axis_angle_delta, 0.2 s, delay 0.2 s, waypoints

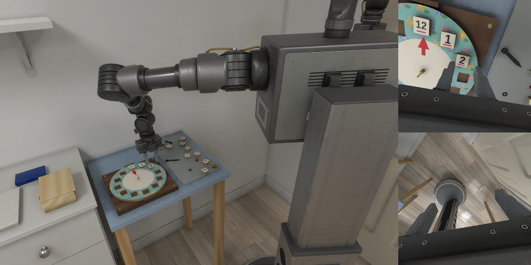R 454 -357 487, 0 0 -100, 0 -100 0, 110. L 313 598 71, 0 0 -100, 49 -87 0, 36. Camera -621 376 755, 86 -1 -50, -3 -100 -4

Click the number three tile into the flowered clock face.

right position: 0.0 0.0 0.0; rotation: 0.21 -0.12 0.97 0.1
left position: -1.2 -9.0 1.0; rotation: 0.30 0.03 0.95 0.6
